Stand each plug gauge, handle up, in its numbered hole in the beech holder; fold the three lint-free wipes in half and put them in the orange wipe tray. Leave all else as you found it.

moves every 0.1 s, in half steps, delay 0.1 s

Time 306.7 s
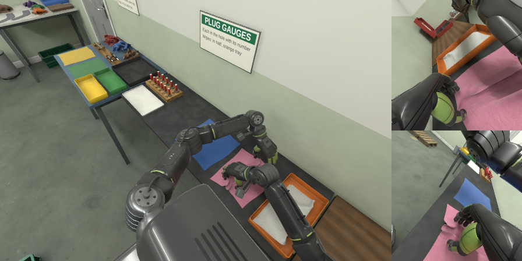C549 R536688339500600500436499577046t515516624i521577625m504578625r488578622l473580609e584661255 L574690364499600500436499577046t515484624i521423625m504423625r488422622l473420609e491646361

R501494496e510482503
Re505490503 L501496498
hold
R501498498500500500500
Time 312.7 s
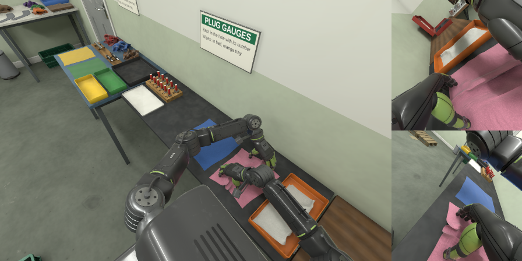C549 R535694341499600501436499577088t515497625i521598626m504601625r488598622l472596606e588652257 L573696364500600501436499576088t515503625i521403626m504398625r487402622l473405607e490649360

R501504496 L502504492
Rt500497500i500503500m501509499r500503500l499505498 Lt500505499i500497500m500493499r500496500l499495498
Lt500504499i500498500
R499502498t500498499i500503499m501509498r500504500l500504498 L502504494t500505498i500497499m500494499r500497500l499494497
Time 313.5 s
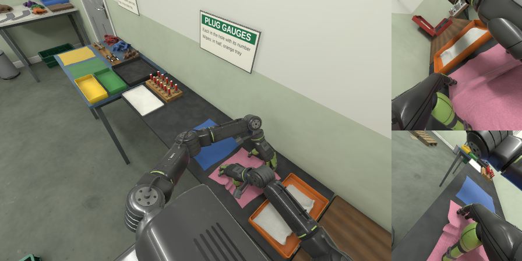C549 R535694340500600500436499577096t515490623i522604625m505611624r487605622l472603603e588652257 L574696364500600500436500576096t515512623i521398626m504392625r487395622l472397603e491649360

R499502498m500499500 L502504494m499498500
R501504498t500498500i499501500m500500501r500502500l500501499 Lt500501499i500496498m499496500r500498500l500499499
R501504496m500500501 Li500498499
Ri500501500m500499502 L502504494t500501500i500499500
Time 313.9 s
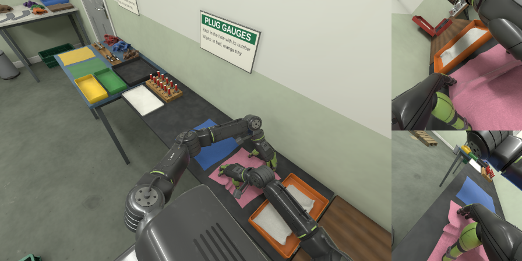C549 R535694340499600501436499577096t515489623i521605624m504610624r487606622l472603603e588652257 L574696363500600500436500577096t515511623i521395624m504393625r487395622l472397603e491649360

R501504496t501499500m500498501 Lt500501500
Rt501499500m500497501 L502504494
hold
Rm500496501
Rm500495501
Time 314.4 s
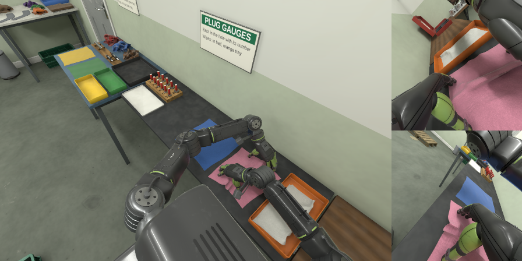C549 R535694340499600501436499577096t515487623i521606624m504610625r487607622l473601604e588652256 L574696363500600500436500577096t515512623i521394624m504394625r487393622l473399604e491649360

hold
Rm500494501
hold
Rm500493501
hold
Rm501492501
Rm501492502
Rt500501500m501491502 L502502494m500496500
R503506495
Rm501491502 L502504494
R503504495m501490502
hold
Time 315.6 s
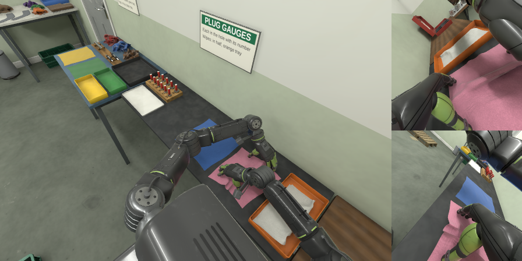C549 R535694340499600501436498577096t515488623i521606624m504608625r487607622l473601604e588652256 L574696363500600500436500576096t515512623i521394624m504394626r487393622l473399604e491649360

hold
R503506495m500490502
Rm500489502
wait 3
Rm500489501
hold
R504504493m501489501
hold
R503506495 L502502494
Rm500491502 Lm500495499
L502504494
Rm500492502
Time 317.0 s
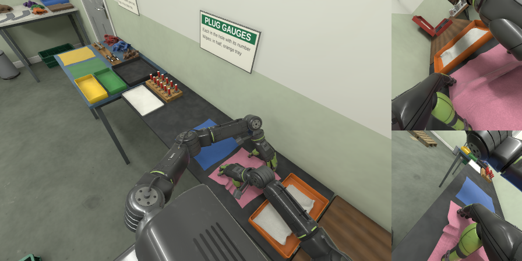C549 R535694340499600501436498577096t515488623i521606624m504605625r487607622l473602604e588652256 L574696363500600500436500576096t515512623i521394624m504393625r487393622l473399604e491649360

hold
R505506495m500493502
hold
Rm500494501 Lm500496499
R503506495m500494501 L501504496
R503504495
Rm500495501 Lm500497500
hold
R503506495
Rm500495501 L502504494
R503504495 Lm499497501
Rm500496501
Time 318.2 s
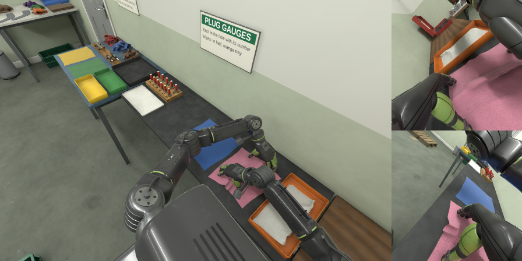C549 R535694340499600501436498577096t515488623i521606624m504605626r487607622l472602603e588652256 L574696363500600500436500577096t515512623i521394624m504394625r487393622l473399604e491649360

hold
Lm499497500
hold
Rm500496500 L501504496
R503506497
Rm500496500
hold
Rm500497501
Lm499497499
hold
hold
hold
Rm500497502
Lm500497500
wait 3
Rm500498501
hold
Rm500498500
hold
hold
Rm499498500
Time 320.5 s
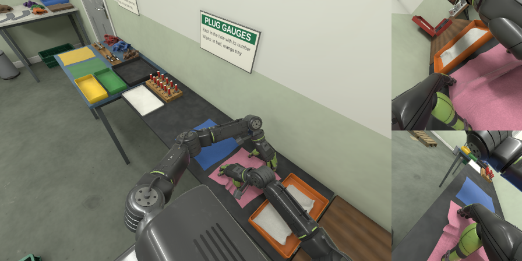C549 R535694340499600501436499577096t515488623i521606624m504606625r487607622l472603603e588652256 L574696363500600500436500577096t515512623i521394624m504393625r487393622l473399604e491649360

Rm499499501
Lm499497501
hold
hold
hold
hold
Lm499497499
hold
hold
hold
Lm500497500
hold
hold
hold
Rm500500501
hold
hold
hold
hold
Rm499500500
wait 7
Lm499497499
hold
hold
Lm499497500
hold
hold
hold
hold
hold
Lm500497501
hold
Rm500501500
hold
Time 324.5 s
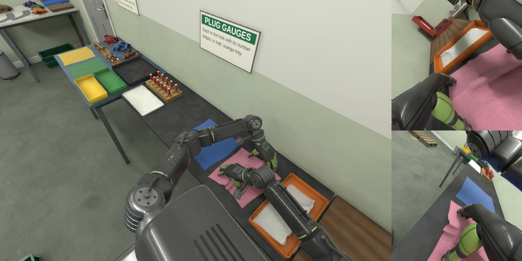C549 R535694340499600501436499577096t515488623i521606624m504607625r487607622l472603603e588652256 L574696363500600500436500577096t515512623i521394624m504394625r487393622l473399604e491649360

hold
hold
Lm499497499
Rm500500501
hold
hold
hold
hold
hold
Rm499500500
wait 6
Rm499500501
Lm500497500
hold
hold
R503504497
hold
R501502498m500500501
R499502502
R497504505
R494504507 L501502496
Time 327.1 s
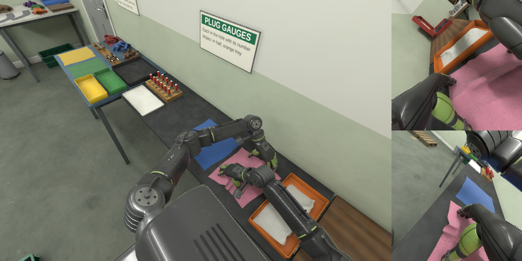C549 R535694341499600501436499577096t515488623i521606624m504604626r487607622l472603603e588652257 L574696363500600500436500577096t515512623i521394624m504394625r487393622l473399604e491649360

R492504506m499504500
R492504508m499506499 Lm499497500
R494502507m499509499
R495502505m499510498
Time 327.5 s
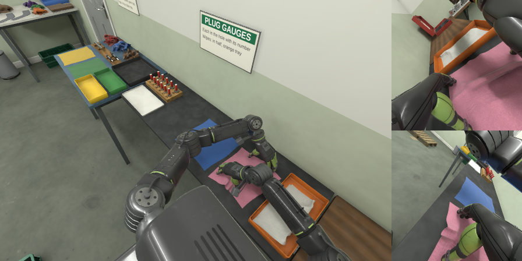C549 R533694342499600501436499577096t515488623i521606624m504601626r487607622l472603603e587652258 L574696363500600500436500577096t515512623i521394624m504394625r487393622l473399604e491649360

R495502503m500509498
R498502501502500501500m500508498
R499500498503500503500
R501498496503498503500m500503500
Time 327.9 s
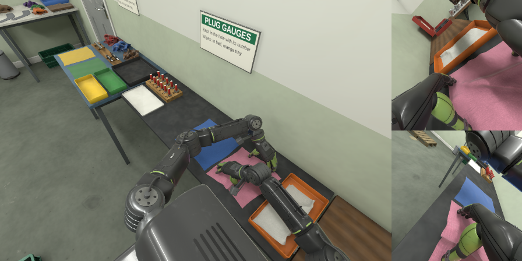C549 R532694343499600502436498577096t515488623i521606624m503610624r487607622l472603603e586652259 L574696363500600500436500577096t515512623i521394624m504393625r487393622l473399604e491649360

R501500496503498503500m501498501
R501500496505500503500m501495501
R501502498
R502504499501502502500
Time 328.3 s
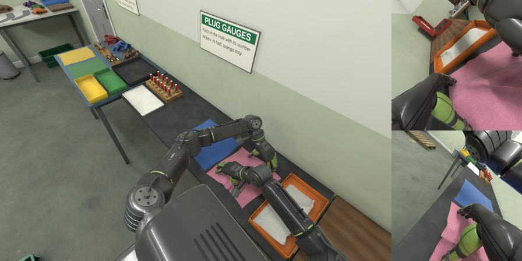C549 R532694343497600504436495576096t515487623i521606624m504608625r487607622l472603603e587653258 L574696363500600500436500577096t515512623i521394624m504393625r487393622l473399604e491649360

R503504497
R506502493 L502504494
R509502488 L504504493
R510504486t500501500 L504502493
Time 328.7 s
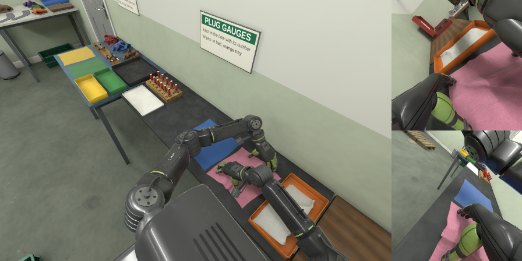C549 R533694343496600504436494577096t515489623i521606624m504607625r487607622l472603603e587654257 L574696363500600500436500577096t515512623i521394624m504394625r487393622l473399604e491649360

R512504485 L504502493
R515506483 L504504493
R515506483 L504504491
R515506483t501496499 L504502491m500494500
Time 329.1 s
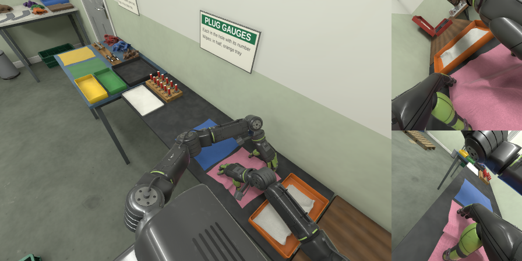C549 R535693341496600504436494577096t515495624i521606624m504607625r487607622l472603603e589654255 L574696363500600500436500577096t515512623i521394624m504396626r487393622l473399604e491649360

R513506483t501497499
R513504483t501497499 L504502493
R512506485 L504504493m500494499
R510506486t502495499 L504502491
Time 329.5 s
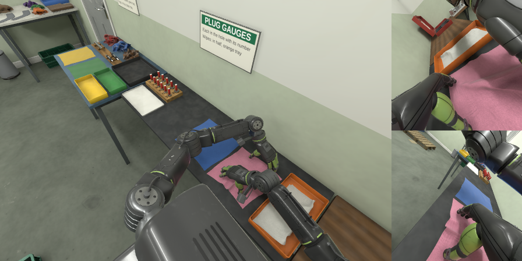C549 R537693338496600504436494577094t515498624i521606624m504607625r487607622l472603603e591654252 L575696362500600500436500576096t515512623i521394624m504395626r487393622l473399604e492650360

R509506488t502494499
Lm500495499
hold
R503506495t502492499 Lm500496499
hold
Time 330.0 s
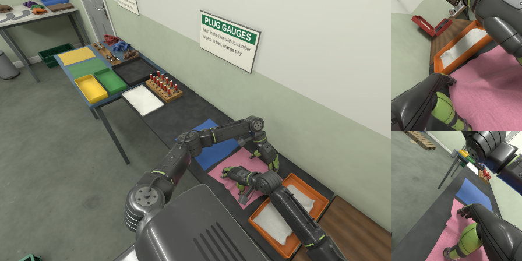C549 R538693337496600504436494577092t516499624i521606624m504607625r487607622l472603603e592654251 L575696361500600500436499577096t515512623i521394624m504391625r487393622l473398604e492650359

Lm500498500
Lm500499500
Rt502493499
Lm500499500
hold
Lm501500500
Rt502493499 Lm500501500
hold
hold
hold
hold
Lm500501500
Lm500501501
Lm501502501
hold
hold
hold
hold
Lm500502500
hold
Lm500503500
Lm501503501
hold
hold
hold
Lm501504501
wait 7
Rt502492498 Lm500504501
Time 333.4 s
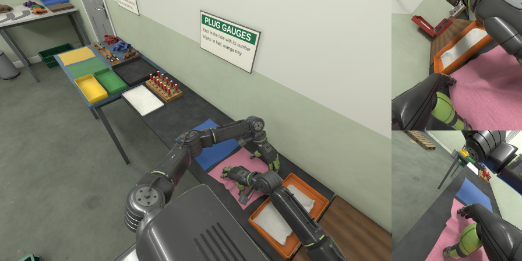C549 R538693337496600504436494577092t517499625i521606624m504607625r487607622l472603603e592654251 L576696361500600500436500577096t515512623i521394624m504393625r487393622l472398603e492650359

hold
hold
Lm501505501
Rt502496499
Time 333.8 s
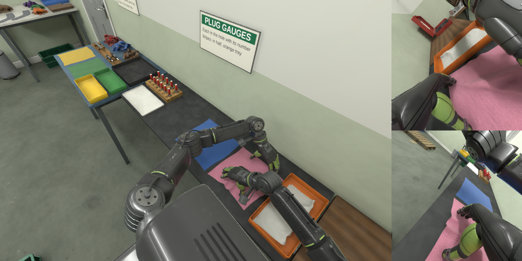C549 R538693337496600504436494577095t517496624i521606624m504607625r487607622l472603603e592654251 L576696361500600500436500577096t515512623i521394624m504393625r487393622l472398603e492650359

Rt502495499
hold
hold
hold
hold
hold
hold
Rt501496499
hold
hold
hold
hold
hold
hold
hold
Lm500505501
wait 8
R501498496t500502502i500497501m500493500r500496500l500497501 L498496499t500497501i500503501m501509500r500503500l499500500
R501492496t499511503i500495501r500494500l500495503 L498490499t500489501i500509501r500506500l500505503
